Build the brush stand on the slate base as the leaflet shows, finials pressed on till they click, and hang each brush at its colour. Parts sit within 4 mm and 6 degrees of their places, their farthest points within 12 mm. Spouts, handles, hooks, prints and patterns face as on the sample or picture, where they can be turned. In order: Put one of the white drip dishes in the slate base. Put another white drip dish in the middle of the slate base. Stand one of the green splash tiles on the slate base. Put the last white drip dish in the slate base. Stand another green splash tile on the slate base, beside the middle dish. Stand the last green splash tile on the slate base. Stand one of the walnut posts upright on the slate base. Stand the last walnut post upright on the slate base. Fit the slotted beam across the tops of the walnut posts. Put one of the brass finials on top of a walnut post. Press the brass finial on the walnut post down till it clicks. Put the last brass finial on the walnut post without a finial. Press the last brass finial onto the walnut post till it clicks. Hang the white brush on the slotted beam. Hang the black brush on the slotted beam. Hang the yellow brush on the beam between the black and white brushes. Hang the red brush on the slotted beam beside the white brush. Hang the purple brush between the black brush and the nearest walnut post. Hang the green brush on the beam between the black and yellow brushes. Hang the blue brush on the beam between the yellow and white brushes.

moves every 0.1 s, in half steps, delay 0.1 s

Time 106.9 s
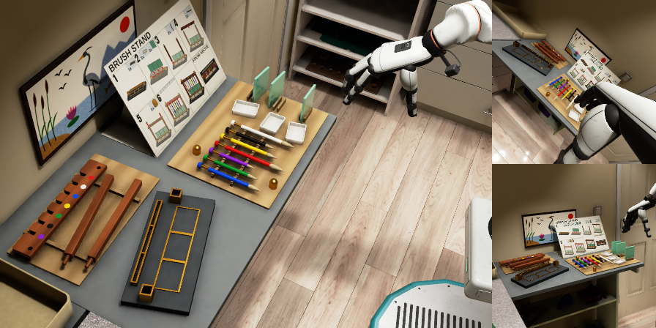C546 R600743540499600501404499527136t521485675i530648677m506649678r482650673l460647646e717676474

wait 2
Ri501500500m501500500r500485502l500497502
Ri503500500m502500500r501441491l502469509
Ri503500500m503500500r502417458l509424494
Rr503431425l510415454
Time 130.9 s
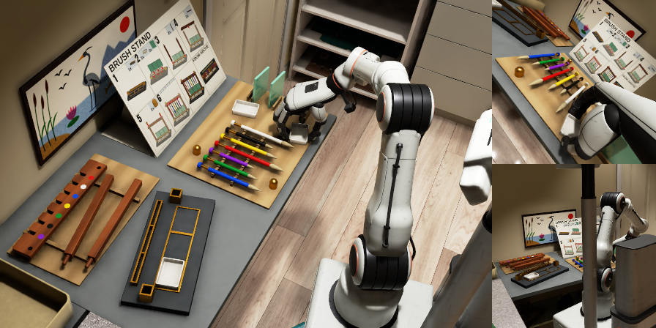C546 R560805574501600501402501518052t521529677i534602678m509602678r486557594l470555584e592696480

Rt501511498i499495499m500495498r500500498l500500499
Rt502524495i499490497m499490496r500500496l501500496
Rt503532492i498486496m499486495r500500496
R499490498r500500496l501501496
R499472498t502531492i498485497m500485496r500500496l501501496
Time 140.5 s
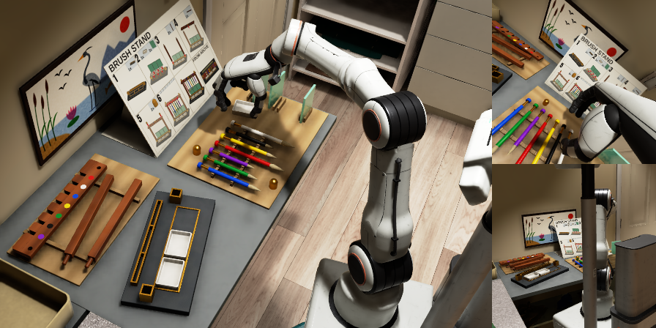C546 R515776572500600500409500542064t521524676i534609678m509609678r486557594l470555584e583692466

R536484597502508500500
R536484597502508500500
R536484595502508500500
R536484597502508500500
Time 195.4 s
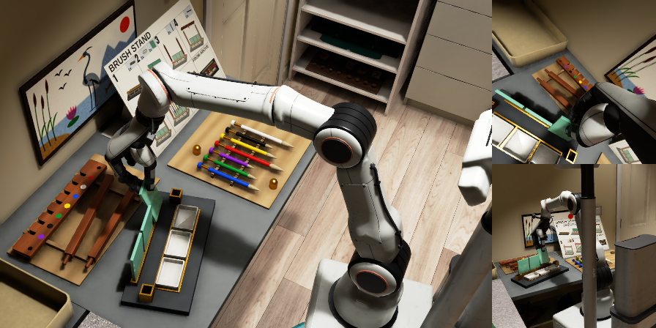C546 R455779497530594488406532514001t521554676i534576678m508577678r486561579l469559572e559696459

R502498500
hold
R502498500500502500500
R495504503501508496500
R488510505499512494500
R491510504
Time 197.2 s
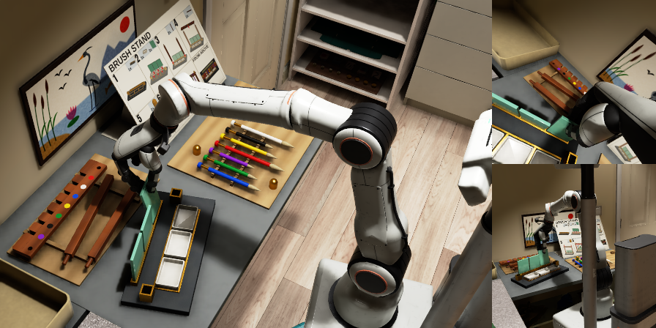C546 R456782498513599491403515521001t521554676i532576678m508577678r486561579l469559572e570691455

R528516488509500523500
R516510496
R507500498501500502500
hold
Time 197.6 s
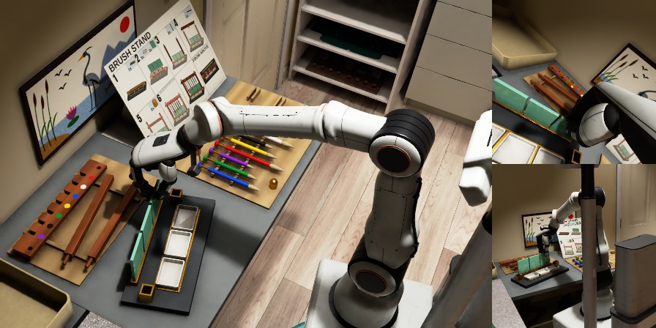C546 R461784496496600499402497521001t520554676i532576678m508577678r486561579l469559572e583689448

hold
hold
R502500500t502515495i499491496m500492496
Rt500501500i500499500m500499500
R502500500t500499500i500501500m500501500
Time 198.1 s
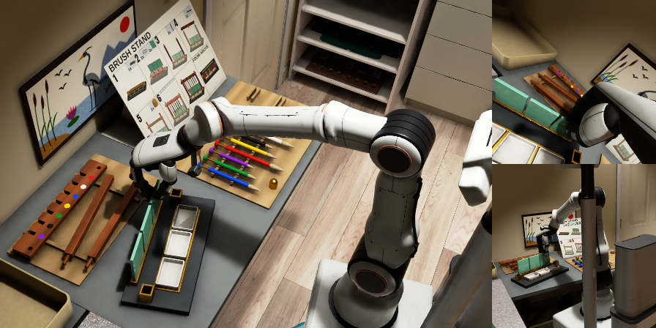C546 R461784496496600499402497521001t521554676i533576678m509577678r486561579l469559572e583689448

Rt500499500i499502500m499502500
Rt500499499i499502499m500502499
R502498500t500498500i499502500m500503500
R502484500t500492500i500510500m500508500r500498505l501498505
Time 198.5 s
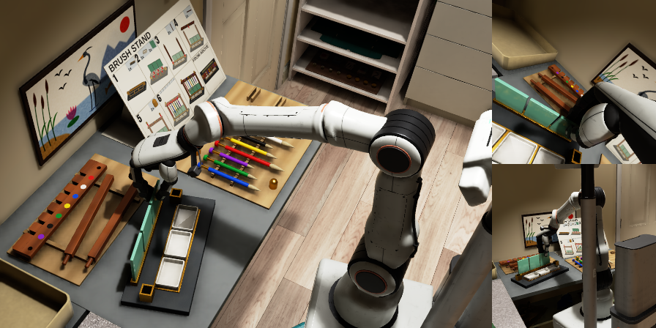C546 R461784496497600498402497521006t521552677i532578678m508580678r486561579l469559572e583689448

R498466500t500487500i501514500m500513500l500498505
R483454494502500499500t501491500r500497510l501497508
R462456487507502498500i501506500r500499506l500499505
R435480480511502497500i501502500r500500505l500500504
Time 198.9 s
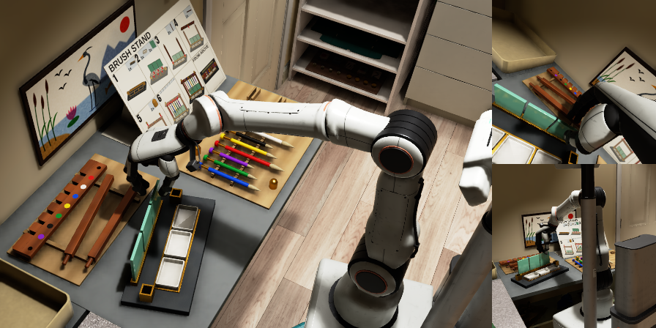C546 R460778495497600499402497521030t521540677i533591678m509592678r486559585l469557578e583688448

R412504474514502495500r500500503l500500502
R400516471516504496500r500500503l501500502
R400518471516504496500l501500502
R402520470515502498500r500499502l501500502
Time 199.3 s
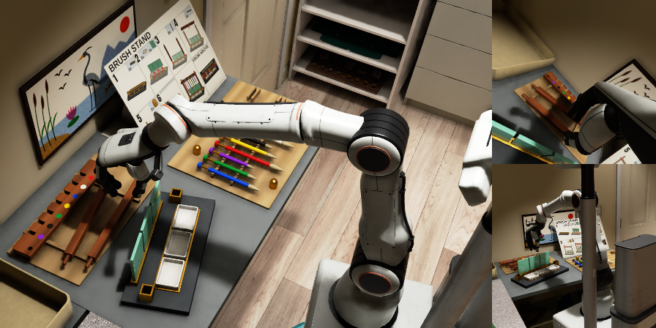C546 R442777491501600508403499523032t521540677i534593678m509593678r486558591l469556582e570691450

R408524471515502498500
R425536477513502499500l500499501
R448544485510502500500r500500501
R475540494506500501500
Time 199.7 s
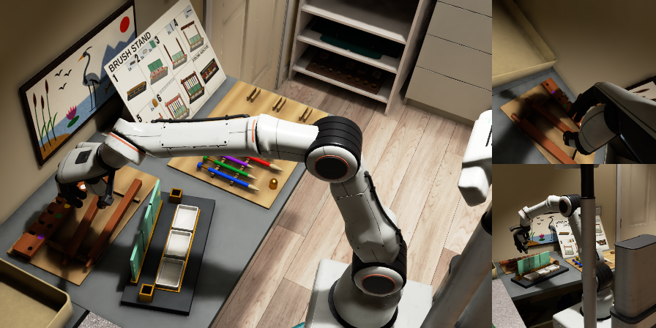C546 R422783486506598518403501526032t521540677i534593678m509593678r486557593l470556584e551698451

R493530496
R502516500l501500500
R504506501
hold
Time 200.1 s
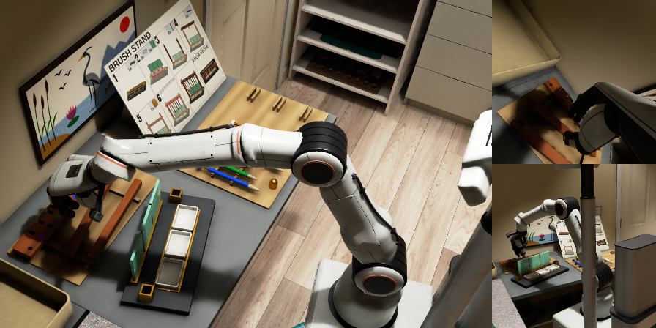C546 R419790485506598521403500526032t521540677i534593678m509593678r486557594l469555584e547700451

hold
hold
R501512502
R502528500
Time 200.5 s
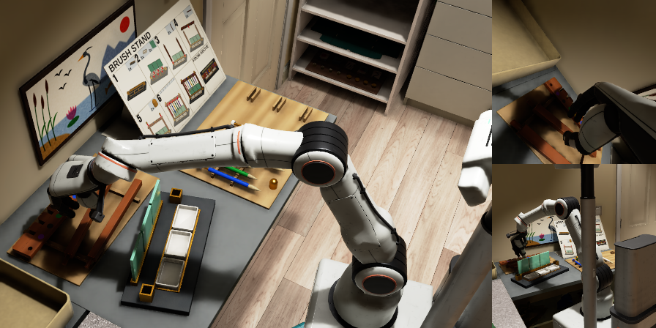C546 R419790485505598521403500526032t521540677i534593678m509593678r486557594l470555584e547700451

R502542500
R502546500
R502538500498498501500
R504528499
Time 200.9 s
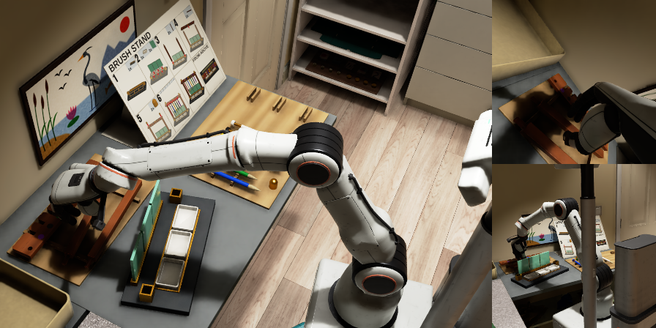C546 R418799485505598521403500525032t521540677i534593678m509593678r486557594l470555584e545702451

R504514501
hold
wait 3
Rt500505500i500495500m500495500
hold
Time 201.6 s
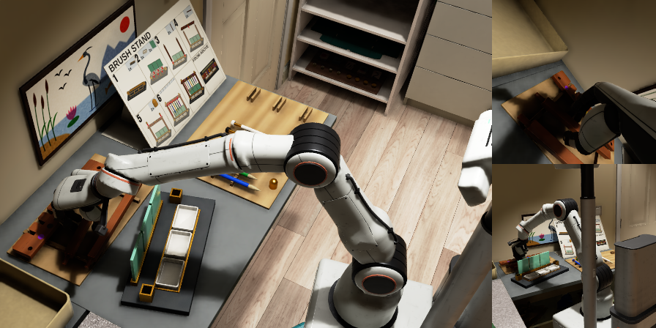C546 R419803485505598520403500525032t521540677i534593678m509593678r486557594l470555584e544702452

Rt500505500i500495500m500495500
Rt500504500i500495500m500494500
Rt500504500i500495500
Rt500504500i500495500m500494500
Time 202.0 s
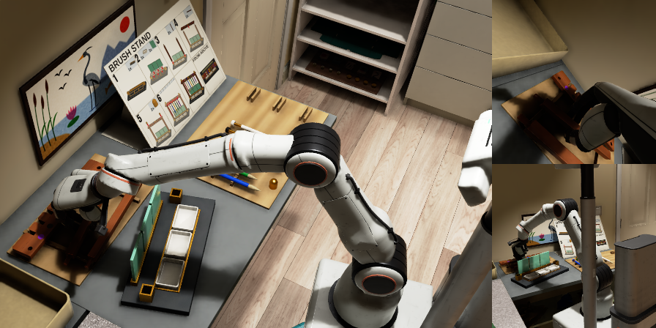C546 R419803485505598520403500525020t522546677i534587678m509587678r486557594l470555584e544702452

Rt500501500i500499500m500499499
Rt501512496i499495498m500494497r500500498l500500499
Rt502524492i498490496m500489495r500500496l500500496
Rt503532488i497485495m499485493r500500496l501500496
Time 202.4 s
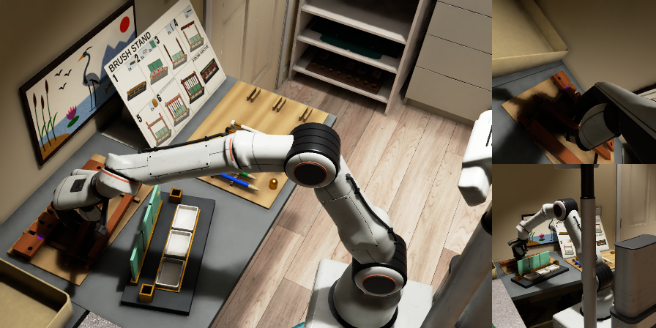C546 R419803485505598520403500525016t522547677i534584678m509585678r486557593l470555584e544702452

R502488500t503530489r500500496l501501496
R502474500i497485495m499485493r500500496l501501496
R503450497r500500496
R508428494496500501500r499501496l500501497
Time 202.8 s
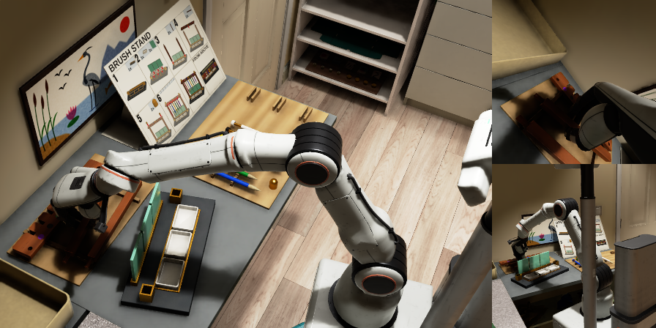C546 R419799485505598520403500525014t522549676i533584678m509584678r486557587l470556578e545702452

R516412485487502501500r499501496l500501497
R524406477477502503500
R528402470470502503500r500501496l500501497
R533402465467502502500
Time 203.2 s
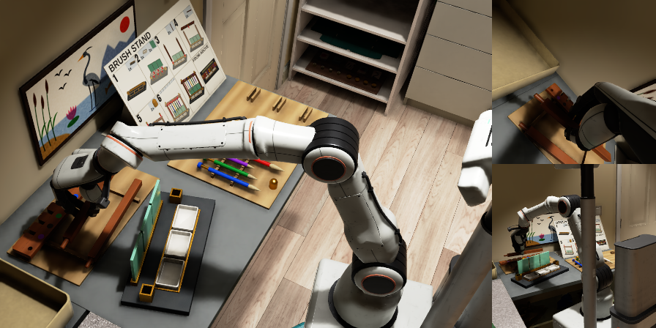C546 R422781480503600508403501526014t522549676i533584678m509584678r486558583l470558575e552698451

R534406463465504502500
R534406463465504502500r500502498l500501499
R536410462463502501500
R539418460462502503500
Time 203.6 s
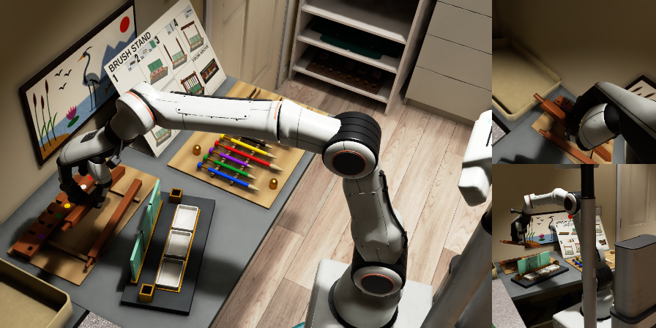C546 R429760470500599483404505527014t522549676i533584678m509584678r486560580l469559573e561694451

R539428460460502503500
R539438458460504503500
R537450460460504503500
R539462458460502503500
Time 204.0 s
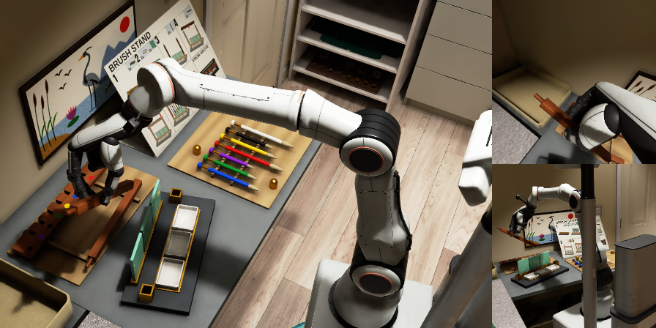C546 R437745460496590456404509527014t522549676i533584678m509584678r486560579l469559572e569691451

R539476458461502501500
R539488458462502503500
R539498458462504503500
R539506458462504503500
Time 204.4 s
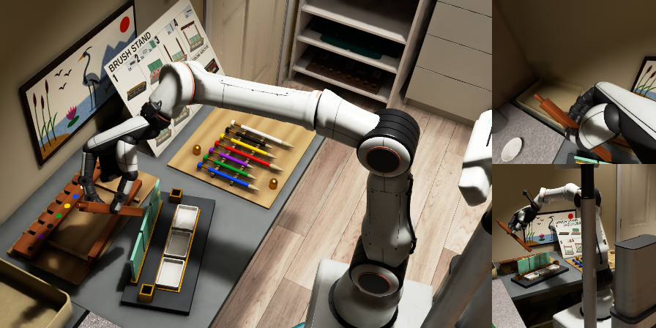C546 R444740449493574433404514526014t522549676i533584678m509584678r486560579l469559572e577689449

R539514458462502503500
R537516458462502503500
R533526459465502502500
R525540465471502501500
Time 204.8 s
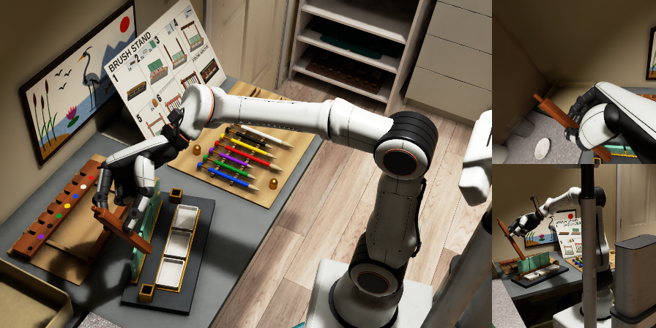C546 R452742438489552415404518523014t522549676i533584678m509584678r486560579l469559572e584688446

R514544475482500500500
R505538487492500500500
R501524496
hold
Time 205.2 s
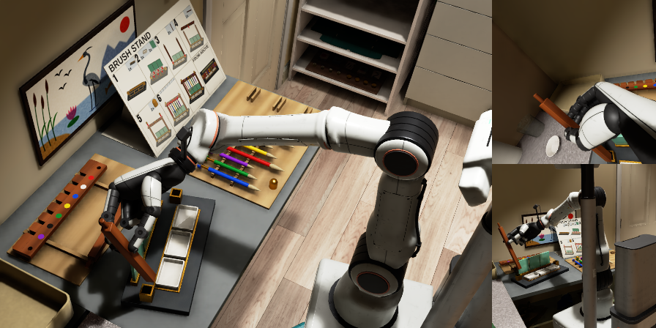C546 R454751433488541410404520522014t522549676i533584678m509584678r486560579l469559572e584688446

R502500500
hold
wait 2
R501516502t502530489i498485494r499501500
R499530504498502500500
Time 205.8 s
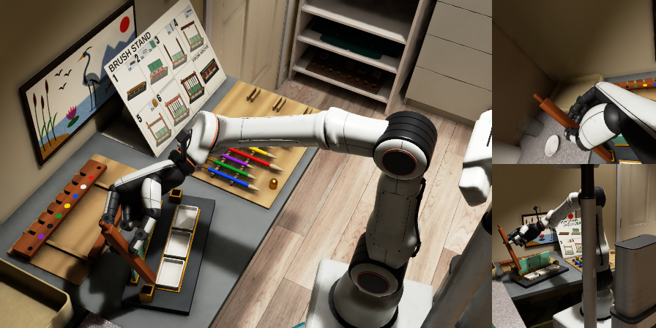C546 R454751433488542410404520522014t522549676i533584678m509584678r486560579l469559572e584688447

R499532504
R501524502
R500518500
R495510497
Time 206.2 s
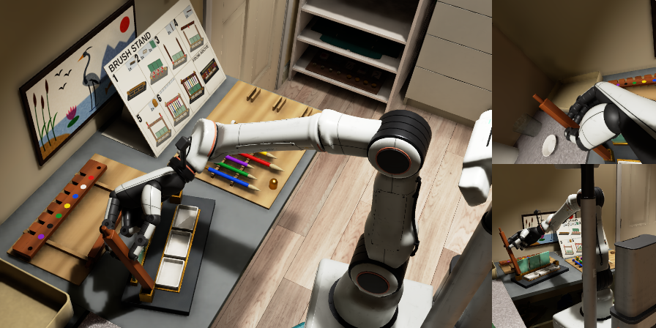C546 R454758433488541409405520522014t521549676i534583678m509584678r485561580l469559572e581689448

R490502491
R488498489
R492498492500502502500
R498498500497502503500
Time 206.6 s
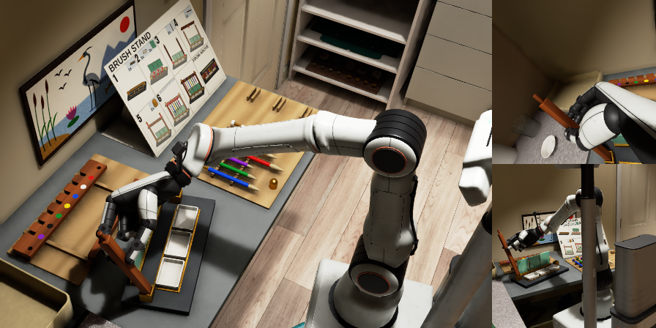C546 R451759432488541410405520522014t521549676i534584678m509584678r485561580l469559572e579689448

R516498510491500512500
R532498522485500521500
R540500528481500526500
R542504531481500526500
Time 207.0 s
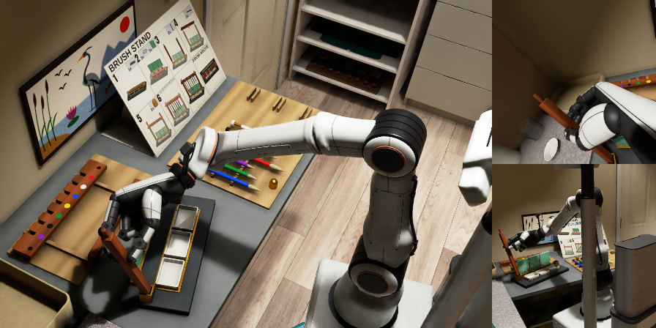C546 R454758433484534407403514521014t522549676i534584678m509584678r485561580l469559572e580689449

R535510527485500521500
R526514521488500514500
R514510510
R508508502498498501500
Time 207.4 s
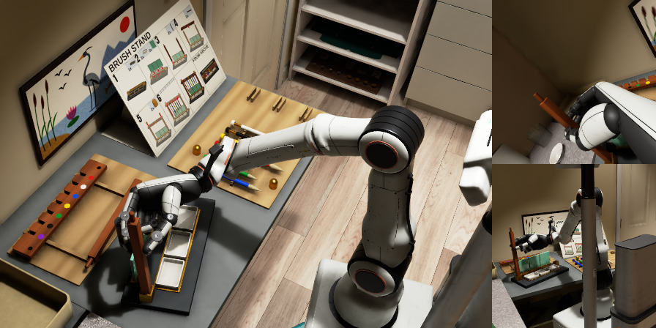C546 R461759439479521405402501522014t522549676i534584678m509584678r485561580l469559572e578689451

hold
R502504500500500500500
hold
R502504499
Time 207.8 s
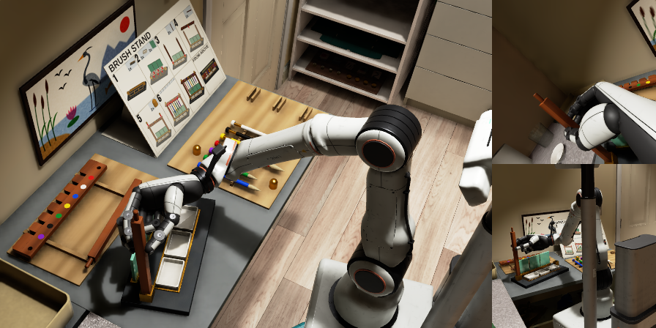C546 R461759439479520404402500521014t522549676i534584678m509584678r485561580l469559572e577690452

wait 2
R506514501500500502500
R509524504497500505500
R509528504
R506530501
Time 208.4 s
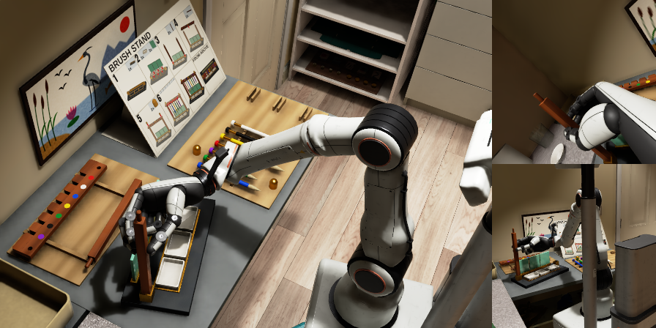C546 R462761440479518404402497521014t523549676i534584678m509584678r485561580l469559572e576690453

R504530499t500529489
R502530499
R502530499
R503530497
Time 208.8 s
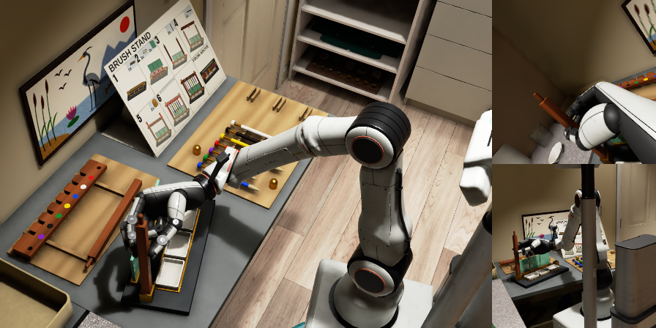C546 R462765440479517404402497521014t523549676i534584678m509584678r485561580l469559572e573691455

R503522497
Rt500530489
R503506497
R503500497
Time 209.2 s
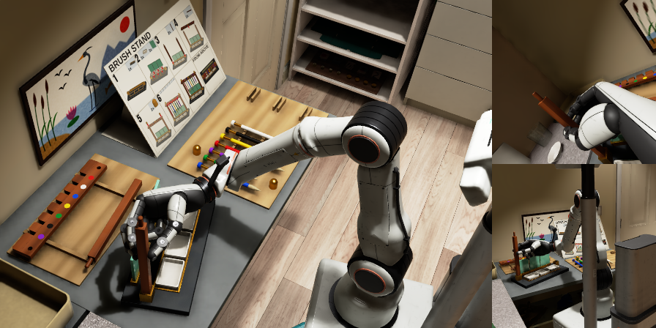C546 R462767440479517404402497521014t525549676i534584678m509584678r485561580l469559572e571691456

R503500497
R502500499
hold
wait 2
R502502499t500515495i499492498m499492497
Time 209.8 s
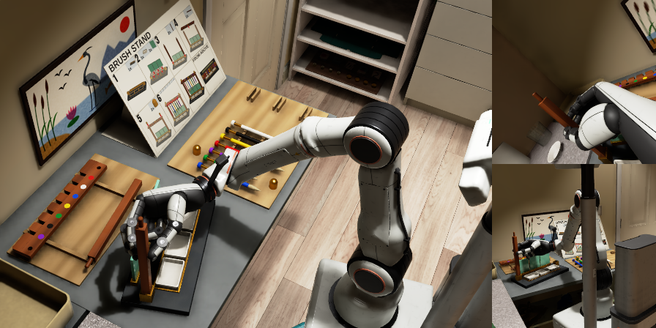C546 R462767440479518404402498521014t525549676i534584678m509584678r485561580l469559572e572691455

Rt500499500i500499500m500499500
Ri500501500m500501500
Rt500499500i500502500m500502500
Rt500499500i500502500m500502500
R502500500t500498500i500503500m500502500
Rt498492500i500507500m500508500r500499502l501498503
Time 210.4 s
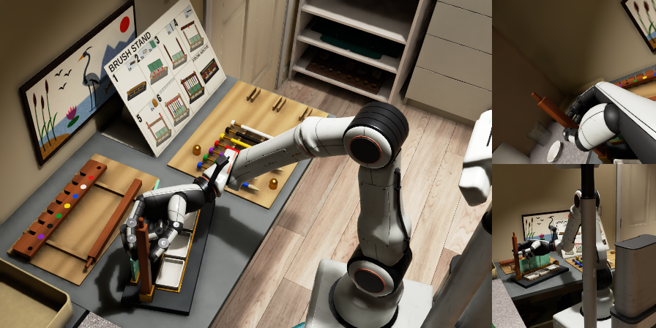C546 R462767440479518404402498521019t525546677i534587678m509587678r485561580l469559572e572691455

R501498502t497493500r500497509l501497505
R504498516r500499507l501497508
R508496535t498499500r500499504l500500505
R506496553506500499500r500500503l500500504
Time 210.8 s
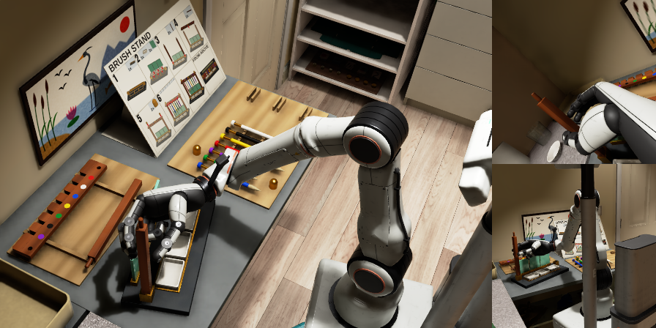C546 R463767441479518404402498521033t523539677i534593678m509594678r486558587l469556578e572691456

R501498562515500498500r500500503
R491502551524500494500r500500503l501500502
R482504533533502490500r500500503l501500502
R476504523537502491500l501500502
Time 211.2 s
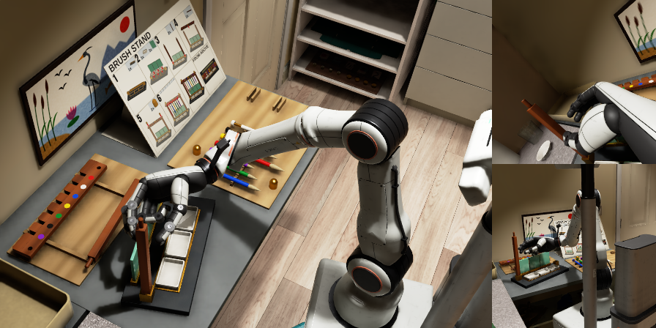C546 R463768453479528406402498521034t522539677i534594678m509594678r486558590l469556582e572691458

R476504521537502491500r500499502
R476506521538504489500r500499502l501499501
R476504521537504491500
R477504519539502491500
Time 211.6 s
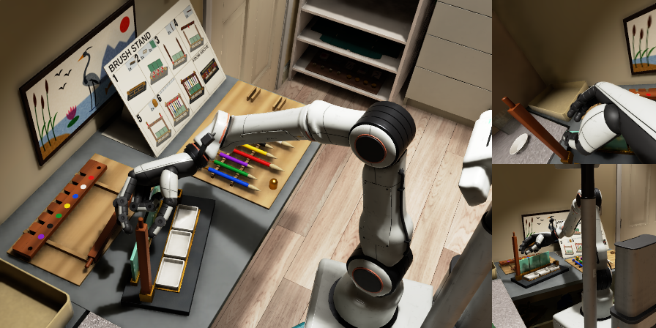C546 R457771459482554418403501522034t522539677i534594678m509594678r486557593l470556584e576690455

R477506519539504491500
R475506519537504491500
R477506519537502491500
R477506519539502491500
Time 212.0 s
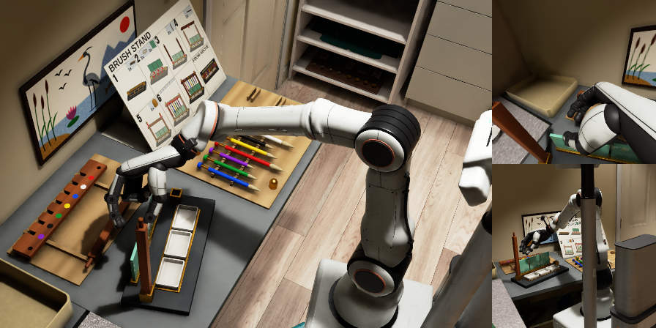C546 R452773465485576436403502525034t522539677i534594678m509594678r486557594l470555585e577690452

R477506519537504491500
R475508519537504491500
R475510517537502491500
R475510517537502491500
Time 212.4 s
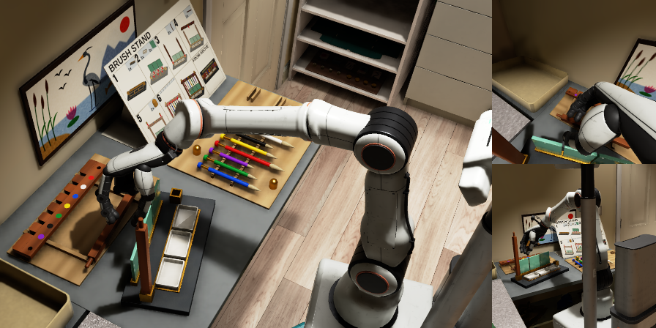C546 R446776470491591460404503527034t522539677i534594678m509594678r486557594l470555585e575690451

R477510517537502491500
R477512517539502491500
R475512517539502491500
R475514517537502491500
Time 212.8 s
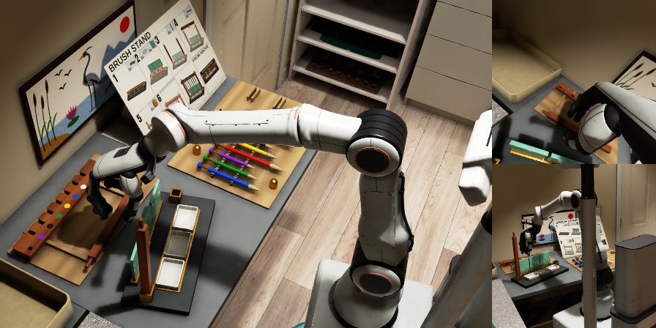C546 R441779476498599487405502530034t522539677i534594678m509594678r486557594l470555585e571691450

R477520517535502490500
R482534516533502492500
R486546513526502494500
R494548507516500496500
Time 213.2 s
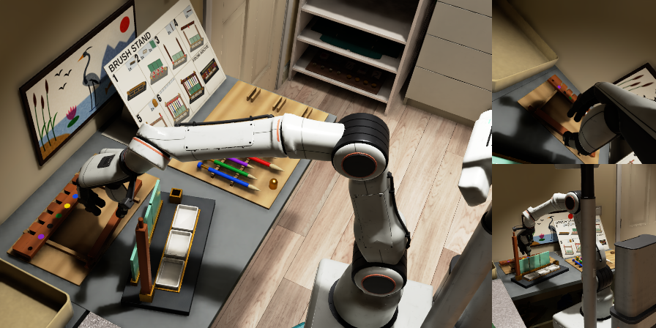C546 R435783481505599513405501532034t522539677i534594678m509594678r486557594l470555585e564693449

R501538502507500498500
R506520501
hold
hold
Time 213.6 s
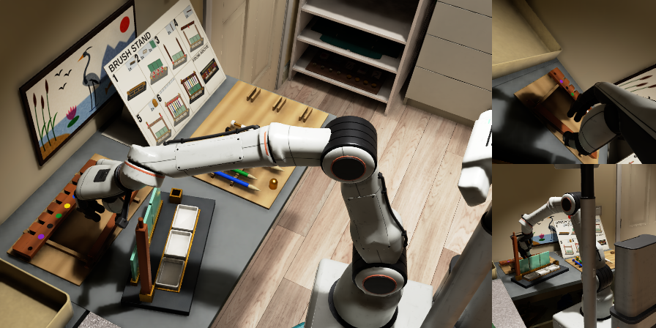C546 R434791482507598520405500532034t522539677i534594678m509594678r486557594l470555585e560694448

hold
hold
R502512500
R502526500
R502538499
